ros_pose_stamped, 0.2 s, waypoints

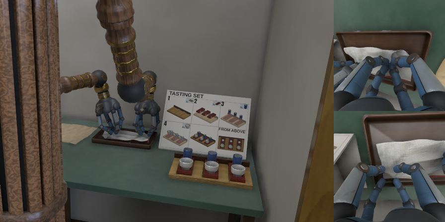R 742 -224 39, 0 0 -100, 71 70 0, 40, tips 0 -30 179, 30 0 179, 0 30 179, -30 0 179. L 687 -71 42, 0 -31 -95, -71 67 -22, 8, tips 0 18 175, 14 0 177, 4 -10 173, -4 4 181. Base. Camera -776 -558 617, 95 14 -28, 17 -98 6
right_pose: {position: {x: 0.7421, y: -0.2244, z: 0.0394}, orientation: {x: 0.385, y: 0.923, z: 0.003, w: 0.000}}
right_gripper: {position: 0.0404}
right_thumb: {thumb_x: 0.0000, thumb_y: -0.0297, thumb_z: 0.1789}
right_index: {index_x: 0.0296, index_y: -0.0002, index_z: 0.1786}
right_middle: {middle_x: -0.0002, middle_y: 0.0303, middle_z: 0.1792}
right_ring: {ring_x: -0.0300, ring_y: -0.0003, ring_z: 0.1786}
left_pose: {position: {x: 0.6866, y: -0.0710, z: 0.0420}, orientation: {x: 0.378, y: -0.913, z: 0.144, w: 0.061}}
left_gripper: {position: 0.0084}
left_thumb: {thumb_x: 0.0000, thumb_y: 0.0184, thumb_z: 0.1751}
left_index: {index_x: 0.0136, index_y: 0.0003, index_z: 0.1767}
left_middle: {middle_x: 0.0041, middle_y: -0.0096, middle_z: 0.1731}
left_ring: {ring_x: -0.0040, ring_y: 0.0041, ring_z: 0.1812}
base: {forward: 0.0000, left: 0.0000, turn_left: 0.000}

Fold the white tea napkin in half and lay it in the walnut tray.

right_pose: {position: {x: 0.7429, y: -0.2239, z: 0.0583}, orientation: {x: 0.381, y: 0.925, z: -0.002, w: 0.003}}
right_gripper: {position: 0.0405}
right_thumb: {thumb_x: 0.0000, thumb_y: -0.0303, thumb_z: 0.1791}
right_index: {index_x: 0.0297, index_y: -0.0003, index_z: 0.1786}
right_middle: {middle_x: 0.0000, middle_y: 0.0305, middle_z: 0.1794}
right_ring: {ring_x: -0.0304, ring_y: -0.0004, ring_z: 0.1787}
left_pose: {position: {x: 0.6864, y: -0.0708, z: 0.0421}, orientation: {x: 0.378, y: -0.913, z: 0.144, w: 0.061}}
left_gripper: {position: 0.0000}
left_thumb: {thumb_x: 0.0000, thumb_y: 0.0007, thumb_z: 0.1630}
left_index: {index_x: -0.0202, index_y: -0.0005, index_z: 0.1509}
left_middle: {middle_x: 0.0004, middle_y: 0.0162, middle_z: 0.1530}
left_ring: {ring_x: 0.0409, ring_y: 0.0003, ring_z: 0.1462}
base: {forward: -0.0001, left: 0.0000, turn_left: 0.000}
